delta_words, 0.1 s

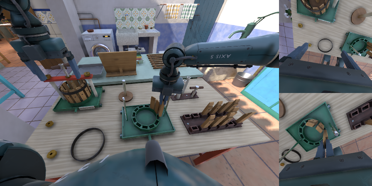R 107 319 286, 1 100 -1, 99 -1 -14, 6. L -293 189 295, -1 100 -2, 99 2 14, 110. Base. Head 7 43. Camera 508, 0 68 73, 100 0 0

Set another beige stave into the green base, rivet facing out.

R left 4 down 7 away 2 ccw 1 close 6 L right 0 B500500500
